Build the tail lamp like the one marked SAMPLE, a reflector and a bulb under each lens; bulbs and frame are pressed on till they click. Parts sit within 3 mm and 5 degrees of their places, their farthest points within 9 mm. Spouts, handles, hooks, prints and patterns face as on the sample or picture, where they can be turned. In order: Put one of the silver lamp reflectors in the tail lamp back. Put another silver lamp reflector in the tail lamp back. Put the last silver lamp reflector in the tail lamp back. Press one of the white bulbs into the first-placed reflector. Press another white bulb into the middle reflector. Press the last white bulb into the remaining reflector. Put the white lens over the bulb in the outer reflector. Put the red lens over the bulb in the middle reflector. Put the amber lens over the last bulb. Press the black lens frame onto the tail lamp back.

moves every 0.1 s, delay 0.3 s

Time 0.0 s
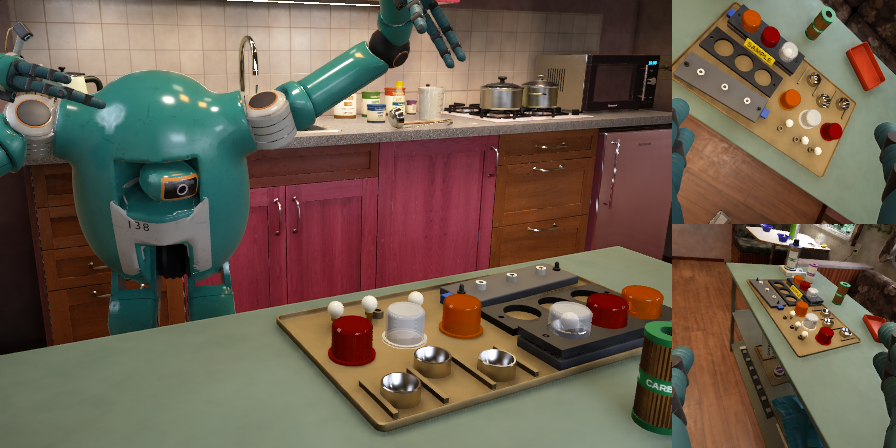C516 R392519503595529492500474403126t500425646i512574647m488574647e304568495 L541497519531577445447466422126t500575645i512426647m488426647e528499609

hold
B500501500
B501503501
B501506503
B502510505
B503513506
B503516507
B504519508
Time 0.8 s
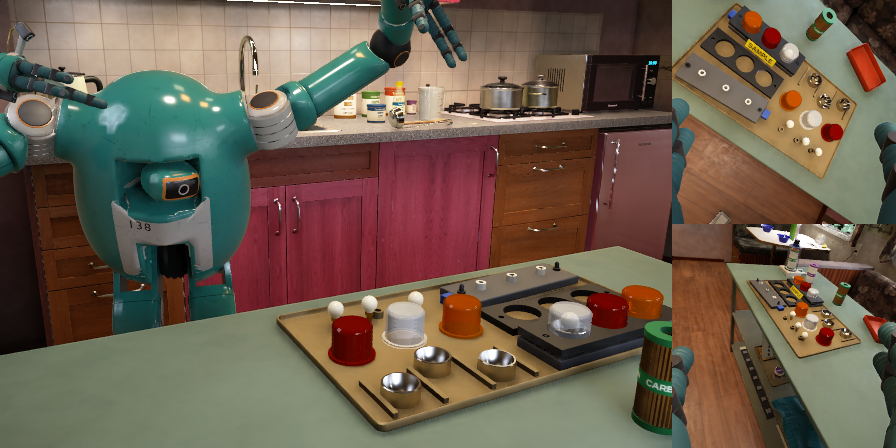C516 R395519502596529492500474403126t500425646i512574647m488574647e307568494 L543497520532577445448466422126t500575645i512426647m488426647e530499610

B504521509
B505524510
B505527511
B506529512
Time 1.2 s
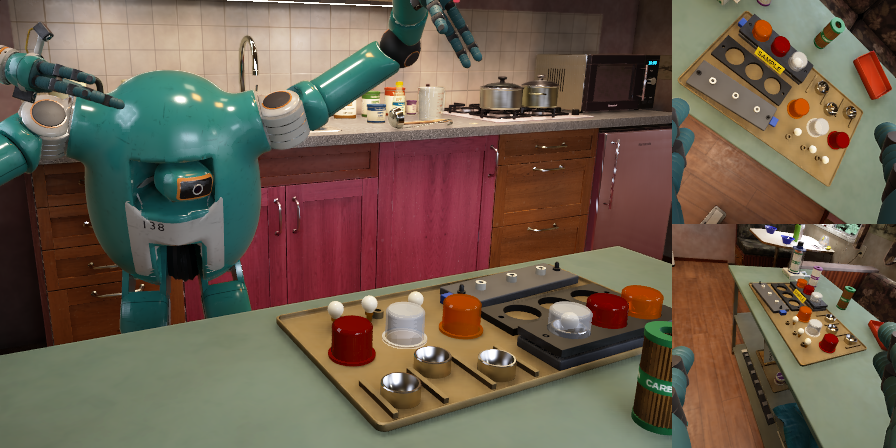C516 R404519503596529495502474403126t500425646i512574647m488574647e317568492 L552497523533577445449466421126t500575645i512426647m488426647e538499613

B506531514
B506532515
B506534515
B507536515
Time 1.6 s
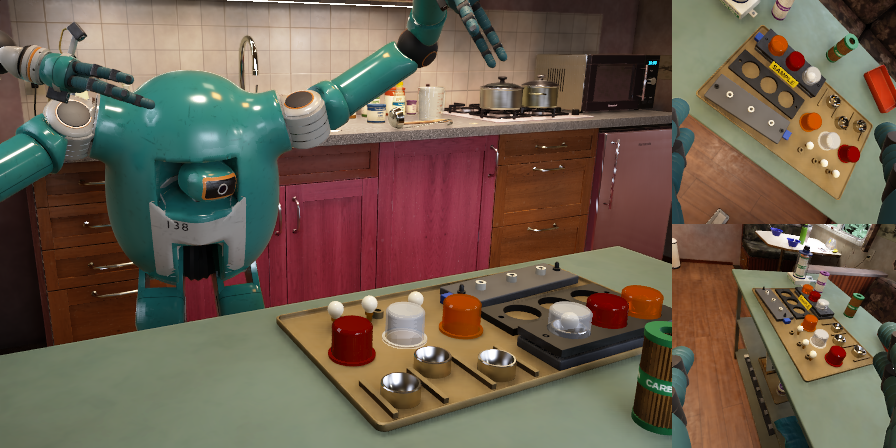C516 R417519503596529497505474404126t500425646i512574647m488574647e329568490 L565497528534577446452466419126t500575645i512426647m488426647e546499617

B507537516
B508538517
B508539517
B507539517
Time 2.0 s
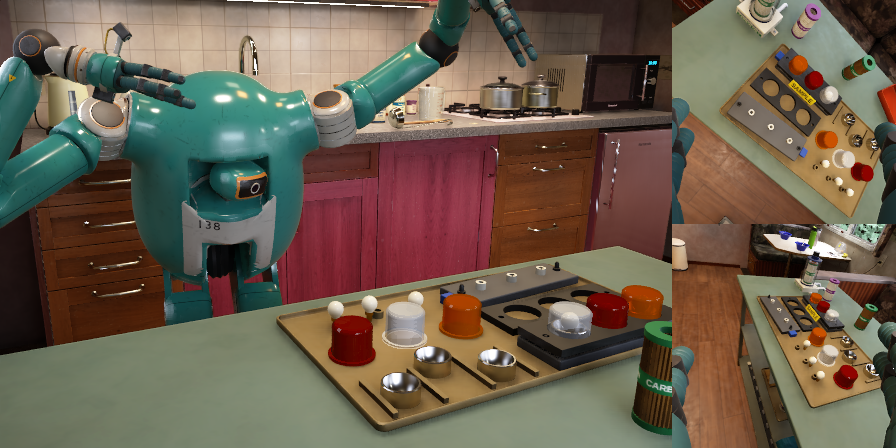C516 R439519505596529502510474404126t500425646i512574647m488574647e354568487 L585497537537577448456466417126t500575645i512426647m488426647e564499626

B507539517
B508539517
B508539517
B507538516
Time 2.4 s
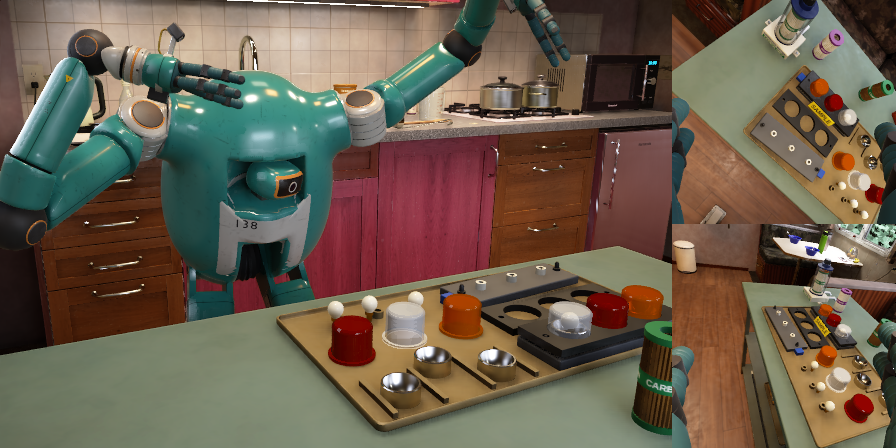C516 R461519507596529507515474405126t500425646i512574647m488574647e377568485 L605497548540577450460466415126t500575645i512426647m488426647e579499635

B507538516
B507536516
B507535515
B506533514
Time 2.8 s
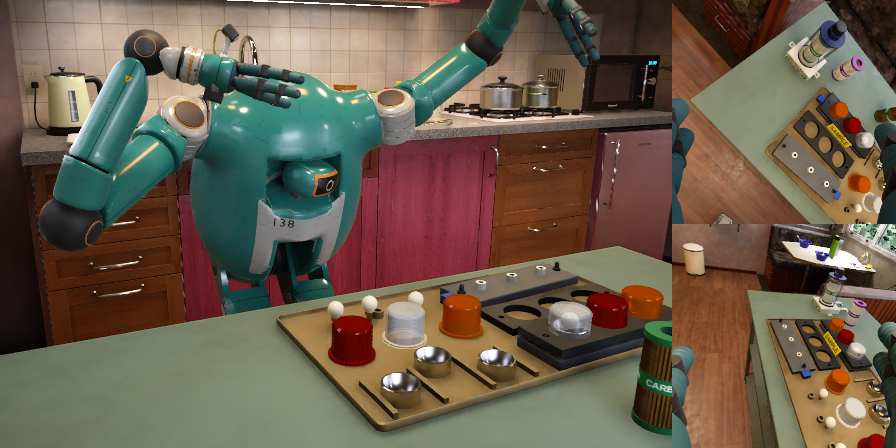C516 R480519510595529512520474405126t500425646i512574647m488574647e394568485 L622497557542577452464466413126t500575645i512426647m488426647e590499642

B506531514
B506529513
B505527512
B505525511
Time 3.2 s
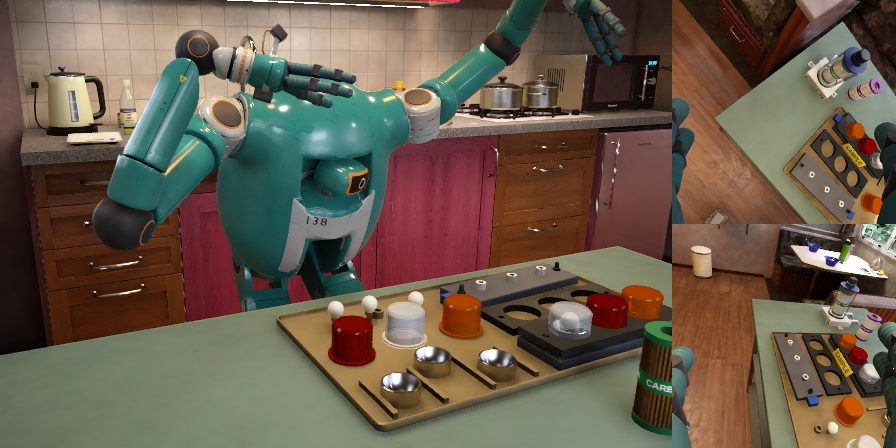C516 R499519515594529516524474406126t500425646i512574647m488574647e415568485 L639497568544577454468466412126t500575645i512426647m488426647e603499652

B505522509
B504519508
B503517507
B502514506
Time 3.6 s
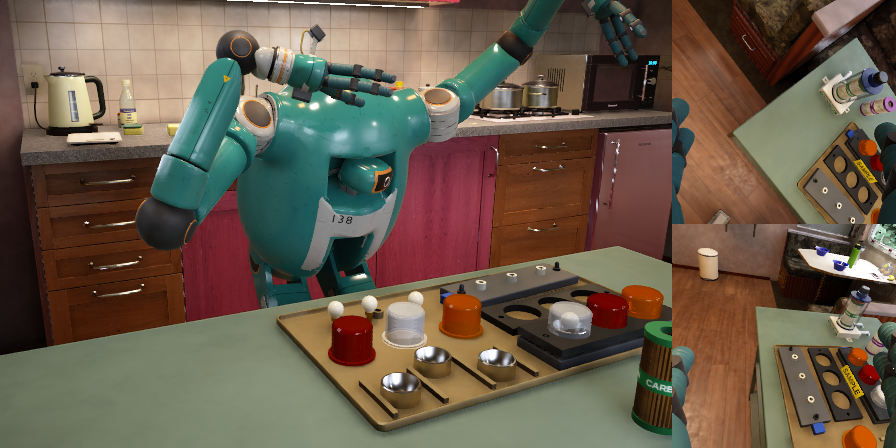C516 R514519519594529520527474407126t500425646i512574647m488574647e431568486 L652497577546577456472466410126t500575645i512426647m488426647e613499660

B502510505
B502507503
B501504502
hold
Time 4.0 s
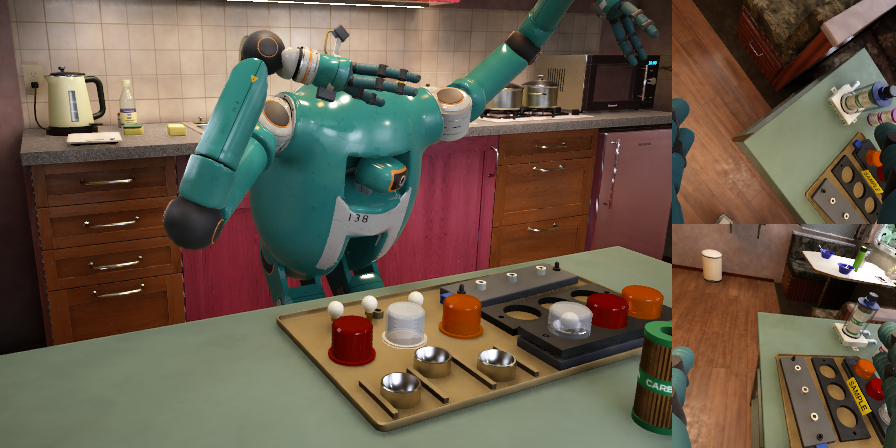C516 R524519522593529522530474408126t500425646i512574647m488574647e442568487 L661497584547577457474465410126t500575645i512426647m488426647e620499665

hold
hold
hold
hold
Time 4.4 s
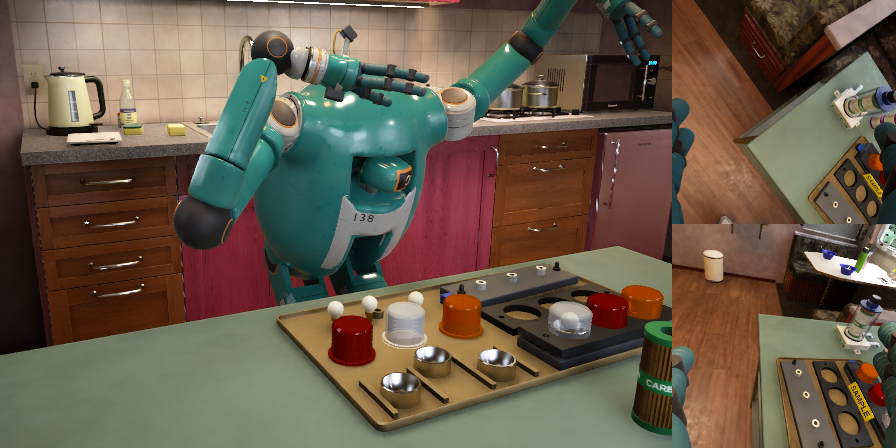C516 R526519522593529522530474408126t500425646i512574647m488574647e444568487 L662497585547577457474466410126t500575645i512426647m488426647e621499666

hold
hold
R500503495500500501500t500502500i500498500m500498500
R501508487500500503500t500511500i500489500m500489500
